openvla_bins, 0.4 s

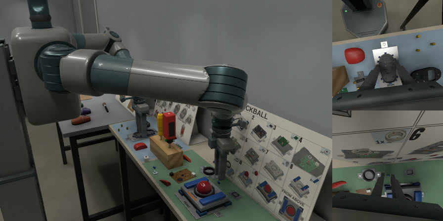R 202 241 1077, 3 93 36, 23 35 -91, 23. L -126 114 1481, 3 93 36, -44 -31 84, 60. Base. Camera 656, -3 -93 -36

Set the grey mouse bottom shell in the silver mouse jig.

128 128 128 128 128 128 47 128 127 128 128 128 129 146 128 128 128
